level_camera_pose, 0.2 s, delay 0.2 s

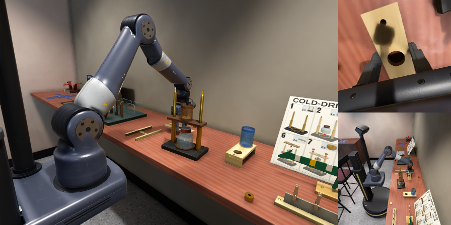R 70 324 889, 0 100 0, -67 0 -74, 50. Base. Camera 360, 1 27 96, 100 -4 0
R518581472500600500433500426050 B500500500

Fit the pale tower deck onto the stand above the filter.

R520561467500600500435500424041
